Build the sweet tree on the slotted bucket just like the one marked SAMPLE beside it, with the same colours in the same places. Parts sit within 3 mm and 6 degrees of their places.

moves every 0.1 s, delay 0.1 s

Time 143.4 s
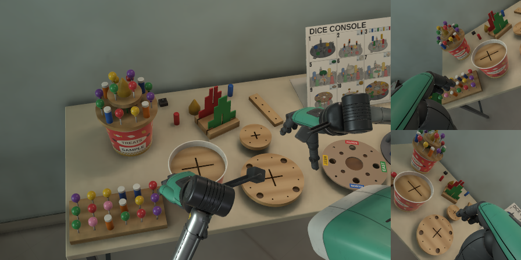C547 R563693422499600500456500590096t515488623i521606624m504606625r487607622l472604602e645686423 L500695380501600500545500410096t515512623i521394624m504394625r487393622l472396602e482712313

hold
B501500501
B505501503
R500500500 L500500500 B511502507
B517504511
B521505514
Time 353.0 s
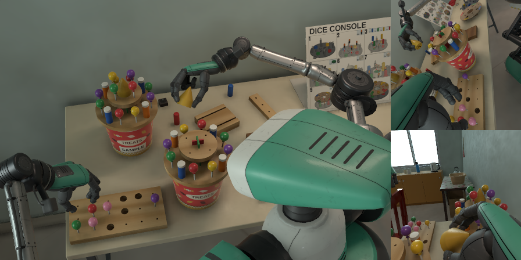C547 R496719489466567434406471519034t515521624i524570625m506571625r490543556l478542551e610708485 L436718400500600500425500434033t515477624i524429625m506429625r490460566l478461559e447700317

R501485496508507496500
R504482483513511491500t502522494m500488496
R506487468516515485500
R509491456518518481500t502525493i498488497m500487496
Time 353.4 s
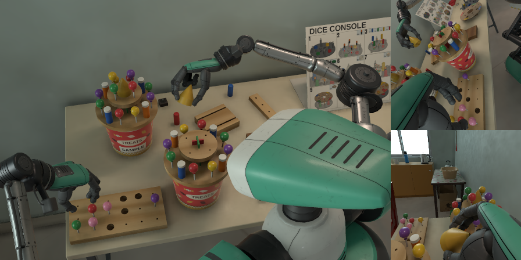C547 R497714483467580450406479528034t515522624i524570625m506571625r490543556l478542551e616700483 L436718400500600500425500434033t515477624i524429625m506429625r490460566l478461559e447700317

R509493452519519480500t502528492i498487496m500485495
R509494451520519479500t502529491i498486496e491455491
R508494451520520479500
R507494454519519480500
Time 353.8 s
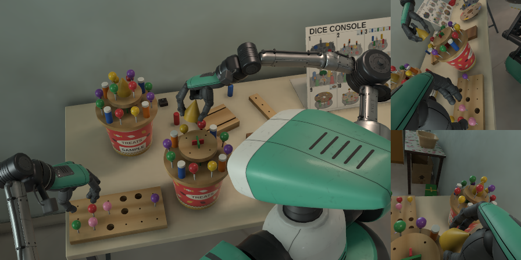C547 R501712465482596480413494548034t515522624i524570625m506571625r490543556l478542551e614683479 L436718400500600500425500434033t515477624i524429625m506429625r490460566l478461559e447700317

R507495458517518482500
R505501469513513486500
R504508480508509491500
R502509491503504495500
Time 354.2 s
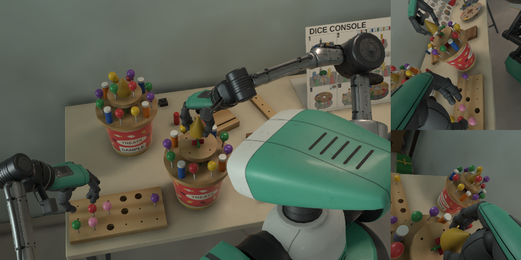C547 R504713452499600501423499564034t515522624i524570625m506571625r490543556l478542551e601669474 L436718400500600500425500434033t515477624i524429625m506429625r490460566l478461559e447700317

R501504497501501497500t503527492i498487497
Rt502520495i498491498m501489496
hold
hold
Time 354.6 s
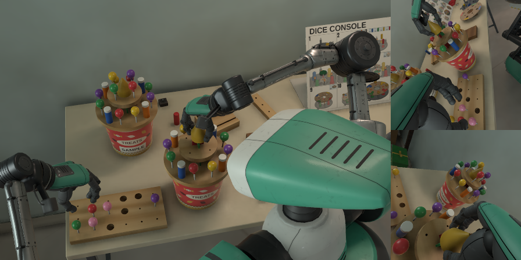C547 R504714452501600501424500565035t515521624i524570625m507571625r490543556l478542551e599668474 L436718400500600500425500434033t515477624i524429625m506429625r490460566l478461559e447700317

R500500500m500489497
R499502499499501500500
R498504499
R498505498
R499505499500501500500
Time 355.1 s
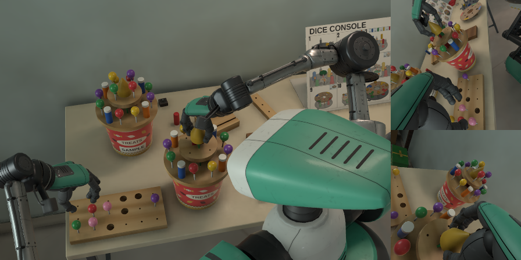C547 R504715451501600501424501565035t515521624i524571625m507572626r490543556l478542551e598669474 L436718400500600500425500434033t515477624i524429625m506429625r490460566l478461559e447700317

R500505499
R500505500
R500505500
R500506500t502521495i498490498
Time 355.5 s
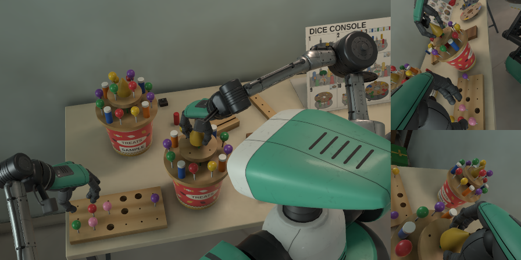C547 R503717451501600501425501566035t515522624i524571625m507572626r490543556l478542551e598669474 L436718400500600500425500434033t515477624i524429625m506429625r490460566l478461559e447700317

R501505500e502499499
R501505499
R500504499
R500504499
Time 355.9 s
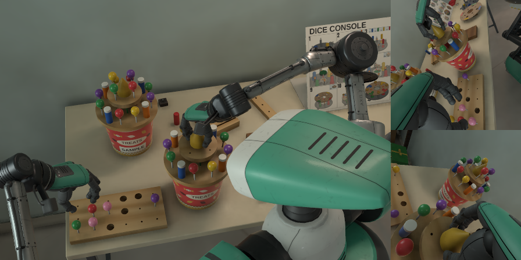C547 R503719451501600501425501566035t515522624i524571625m507572626r490543556l478542551e598669474 L436718400500600500425500434033t515477624i524429625m506429625r490460566l478461559e447700317

hold
hold
Rt502519496i498491498 L506506505500497500500
Rt501508499i499496499m500495499 L513513512500493500500
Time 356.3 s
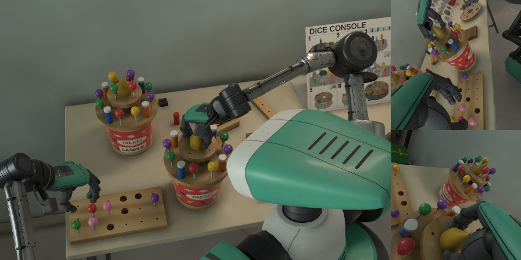C547 R503720451501600501425500566035t515522624i524571625m507572626r490543556l478542551e598669474 L436718400500600500425500433033t515477624i524429625m506429625r490460566l478461559e447700317

Rt500499500i500501500m500501500 L522520519500489500500
R500499500t500499500 L527524524500486500500
R500490500t500499500i500502500m500502500 L531528528500484500500
R501479500t500498500i500502500m500502500 L533531530500483500500
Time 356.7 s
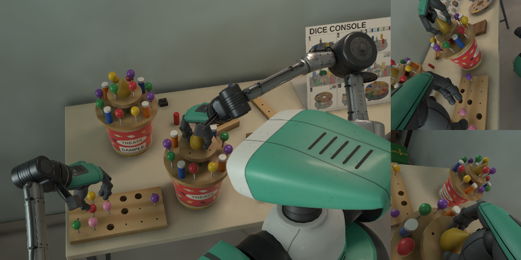C547 R503720451501600501425501566039t515519624i524572625m507574626r490543556l478542551e598669474 L445727408500600499437500422033t515477624i524429625m506429625r490460566l478461559e447703316

R508468502t500496500i500505500m500505500 L535532531501482500500e499501503
R517465506500502501500t500493500i500507500m500507500r500499502l500500503 L535532531501482500500
R532470510t500495500m500505499r500498506l500499504 L535530531501482500500
R545480514500502500500r500499504l501498506 L535531530501482500500
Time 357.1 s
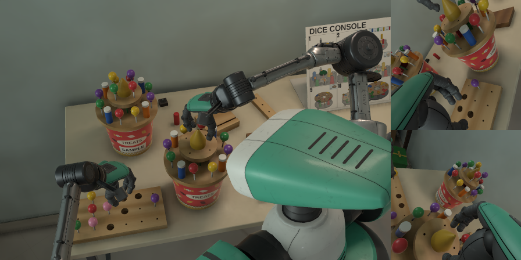C547 R506709452501600501425500566047t515516624i524577625m507579626r490543556l478542552e602667473 L456738419500600499455499411033t515477624i524429625m506429625r490460566l478461560e446703318

R551485516500503499500r500497504l500499503e546524505 L532529529501483500500
R552486517500503500500r500498504l500500502e545526501 L528526526501485500500
R552486516500503499500l500500502e545527498 L522520520501489500500
R552485516500502499500e541527495 L517514514501492500500
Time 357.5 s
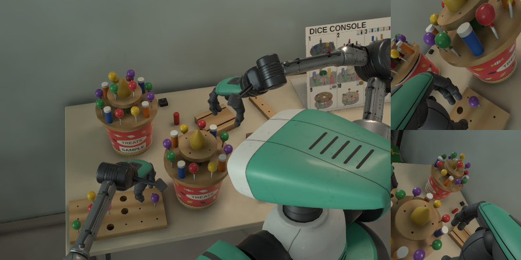C547 R528702459500600501428499569053t515513624i524580625m507581625r490539564l478540557e624678474 L469751432500600499479499402033t515477624i524429625m506429625r490460566l478461560e444704328

R552486515499502499500r500501501e538529493 L510508507501495500500
R552485516499503500500r500501501 L504502504
R552486516500503499500r500501501l501499501
R551485516500503499500
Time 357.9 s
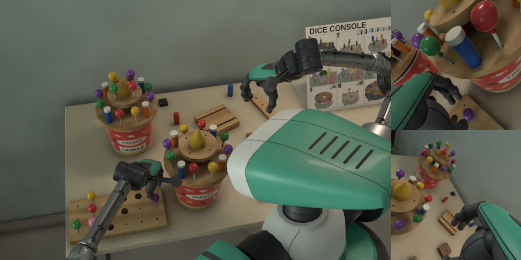C547 R548696466499600500431499572053t515513624i524580625m507581625r490540565l478540559e640689470 L473754435500600500484500401033t515477624i524429625m506429625r490460566l478461560e443705331

R546487515500502499500r500500501
R541488513500502500500
R533491511
R525493508500501499500
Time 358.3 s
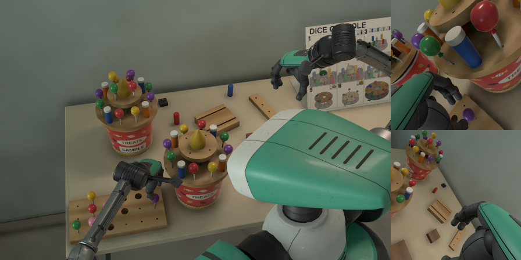C547 R566691471499600500433499574053t515513624i524580625m507581625r490540566l479539559e648698465 L473754435500600500484500401033t515477624i524429625m506429625r490460566l478461560e443705331

R514496505
hold
hold
hold
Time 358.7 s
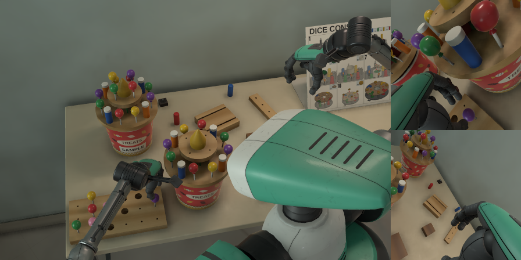C547 R571690473500600500433500574053t515513624i524580625m507581625r490540566l479539559e649699465 L473754435500600500484500401033t515477624i524429625m506429625r490460566l478461560e443705331

L500510499
L499519499e500503500
L499524499499500501500
L499520500
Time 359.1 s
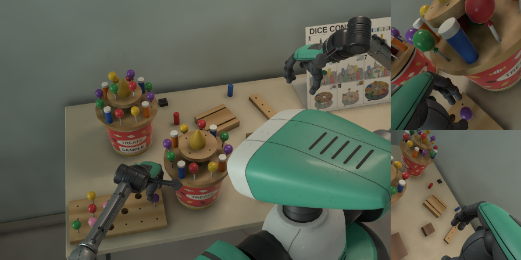C547 R571690473500600500433500574053t515513624i524580625m507581625r490540566l479539559e649699465 L473757435500600500484500401033t515477624i524429625m506429625r490460566l478461560e443706331

L500513500
hold
hold
hold
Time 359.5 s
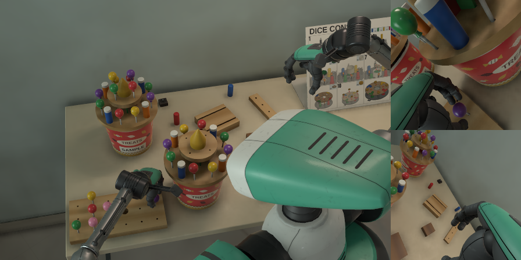C547 R571690473500600500433500574053t515513624i524580625m507581625r490540566l479539559e649699465 L472763435499600499484499401033t515477624i524429625m506429625r490460566l478461560e443707331

Lt500496500i500504500m500505500
hold
Li500504500m500505500
Lt500497500i500504500m500505500
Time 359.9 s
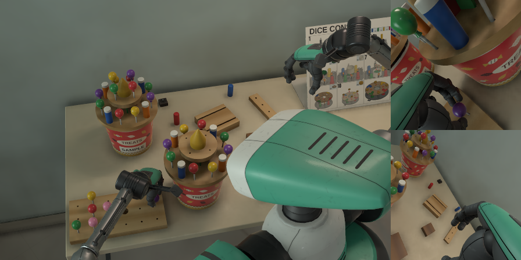C547 R571690473500600500433500574053t515513624i524580625m507581625r490540566l479539559e649699465 L472763435499600499484499401025t515473624i524433625m506434625r490460566l478461560e443707331

Lt500497500i500504500
Li500504500
Lt500501500i499500500
Lt500495499i499502499m500502499r500500499l501500499
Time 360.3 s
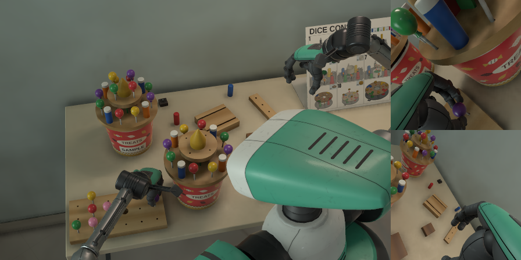C547 R571690473500600500433500574053t515513624i524580625m507581625r490540566l479539559e649699465 L472763435499600499484499401021t515472624i524436625m506438625r490460566l478461560e443707331

Lt501489497i499504498m500505498r500500497l501500497
Lt501486496i500506498m500506497
L501495500t501488497r500500497l501500497
L501486500i499507499m499506498r500500497l500500498
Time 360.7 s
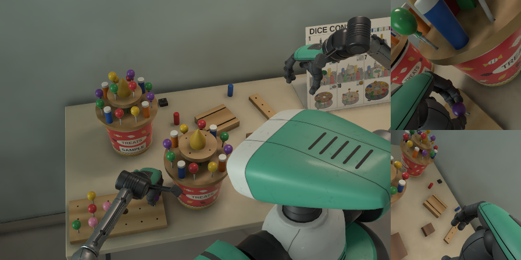C547 R571690473500600500433500574053t515513624i524580625m507581625r490540566l479539559e649699465 L472763435499600499484499401018t515470624i524437625m507439624r490460563l479461556e443707331

L500474500500499500500l500500498
L499464500500498500500r500500497l500500498
L500455499500496500500t501488497l500499498
L500447500500495500500r500499497l500499498e502479502
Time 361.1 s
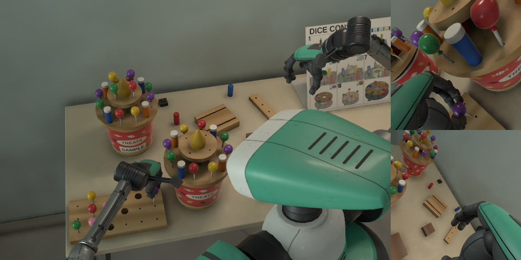C547 R571690473500600500433500574053t515513624i524580625m507581625r490540566l479539559e649699465 L472752435499600499486499401017t515470624i523437625m506439625r490460560l479461554e443705331

L500442500500495500500
L500440501500495500500t501489497i499506498l500499498
L500441500500494500500t501490497m500504498r500499499
L500440501500494500500
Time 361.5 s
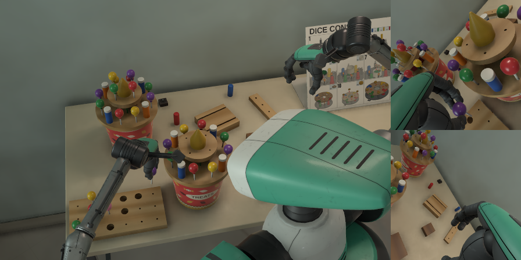C547 R571690473500600500433500574053t515513624i524580625m507581625r490540566l479539559e649699464 L472726435500600500494500400017t515470624i523437625m506439625r490459557l478459552e444695332

L504444508499494500500r499499499l500499499e505474517
L510449519499494500500t500489497r499499499e507471529
R501499500 L518459531500494500500e510471539
L525472541500494500500t501488497r500499499e513475547
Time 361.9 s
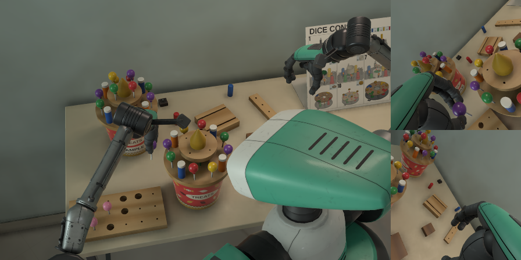C547 R571690473500600500433500574053t515513624i524580625m507581625r490540566l479539559e649699465 L475707440500600500502500400017t515470624i523437625m506439624r490458556l478458551e446687339

L533482543500494500500e517477549
L541486538500494500500i499507498r500499500e520479546
L548487528501495501500e523478539
L554485518501495501500e525477532
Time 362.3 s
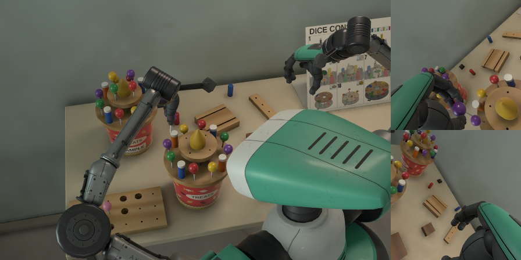C547 R571690473500600500433500574053t515513624i524580625m507581625r490540566l479539559e649699465 L491699457500600499511499401017t515470624i524437625m506439625r490457556l478458551e455675361

L551495510501495500500e522482525
L541510506501494500500
L525522503501495500500
L511526500
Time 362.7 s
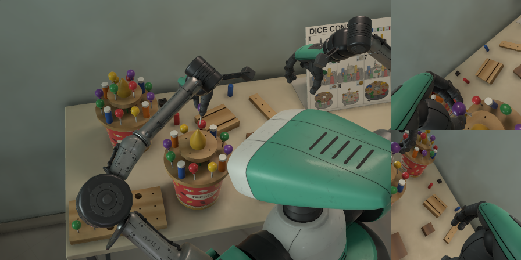C547 R572690473500600500433500574053t515513624i524580625m507581625r490540566l479539559e649699465 L508701460499600500518500402017t515470624i524437625m506439625r490457556l478458551e461670370

L502519499500499499500
L499509500
hold
L500500500
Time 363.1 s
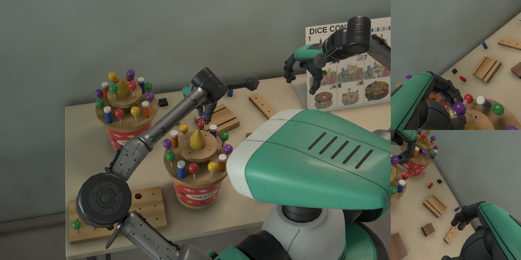C547 R571690473500600500433500574053t515513624i524580625m507581625r490540566l479539559e649699465 L509706460500600500519500402017t515470624i524437625m506439625r490457556l478458551e460672370

hold
L500500499
L500501498501500498500
L500503497501500496500
L500504496501500494500
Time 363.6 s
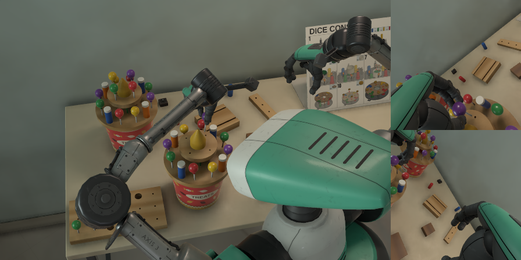C547 R571690473500600500433500574053t515513624i524580625m507581625r490540566l479539559e649699465 L509707460503600501519500402017t515470624i524437625m506439625r490457556l478458551e459673369

L500504497501500494500
L499504498501500496500
L499505500500500498500
L499505500
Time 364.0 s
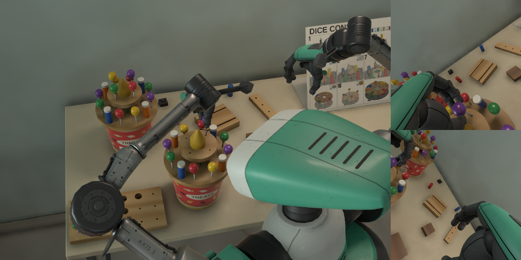C547 R571690473500600500433500574053t515513624i524580625m507581625r490540566l479539559e649699465 L509709459509600502519500402017t515470624i524437625m506439625r490457556l478458551e457675368

L499505501
L499505500
L500505500
L500505499
